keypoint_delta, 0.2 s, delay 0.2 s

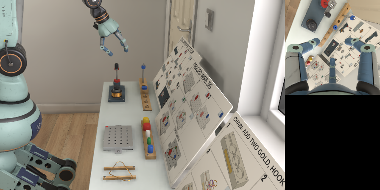R -99 347 1321, 43 88 21, 87 -46 17, 75, tips 0 -46 146, 39 23 147, -39 23 146. Base. Camera 1357, 1 40 92, 100 -2 0

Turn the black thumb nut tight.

R492492496522497509519474507t500500500i500500500m500500500 B500500500
